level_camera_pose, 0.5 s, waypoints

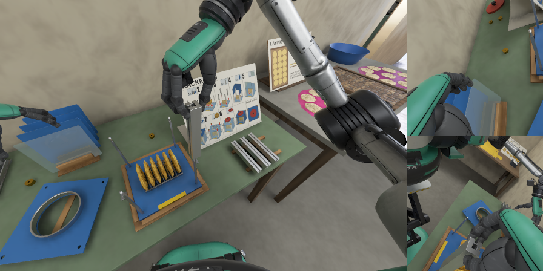R -19 172 229, 1 99 -11, -86 -4 -51, 19, tips 16 30 124, 23 64 125, 6 64 125, -10 43 56, -21 39 53. L -489 321 275, 0 100 0, -40 0 -92, 96, tips 15 18 120, 21 -111 121, 4 -112 122, -12 -113 118, -28 -110 98. Base. Head -7 42. Camera 544, 1 74 67, 100 -1 0
R495543307501599489414496449019t500500500i500500500m500500500r500500500l500500500 L378580319500600500460500408096t500500500i500500500m500500500r500500500l500500500 B500500500 E500500

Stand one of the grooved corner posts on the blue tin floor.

R495545307501599489414496449004t501519494i499490497m499491496l501500500 E500499
